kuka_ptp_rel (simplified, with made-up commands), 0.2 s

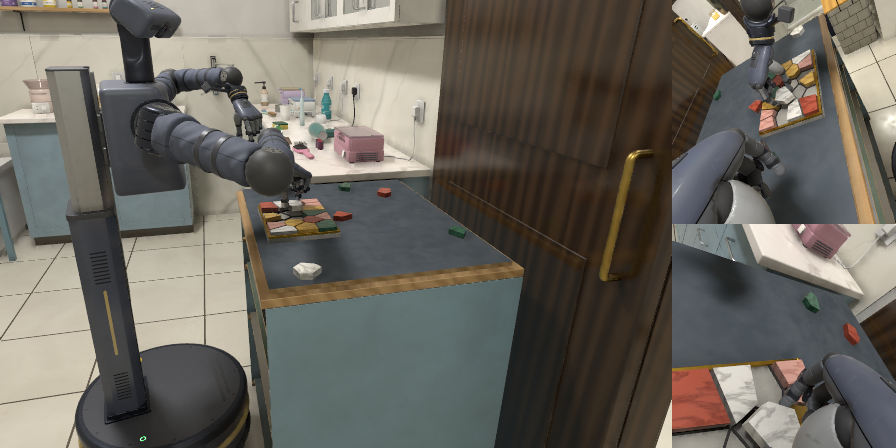R joints 74 63 -84 138 53 -62 46, 411 -138 900, 2 1 -100, 81 59 2, 25, tips 15 18 125, 15 71 125, 6 45 63, -10 43 56, -22 42 51. L joints 115 71 -101 132 116 -59 -19, 361 166 1024, 0 0 -100, -22 97 0, 40, tips 15 -9 125, 15 -85 126, 7 -44 74, -10 -41 66, -21 -39 60. Torso joints 640. Base. Camera -26 -1372 1334, 40 84 -36, 91 -42 1

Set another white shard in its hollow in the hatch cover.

R: PTP_REL {A1 0.02, A2 -0.36, A3 0.02, A4 -0.21, A5 0.01, A6 -0.21, A7 0.06}
R: GRIP(9.8)
L: PTP_REL {A1 -0.14, A2 0.17, A3 -0.06, A4 -0.23, A5 0.13, A6 -0.04, A7 -0.44}
L: GRIP(39.8)
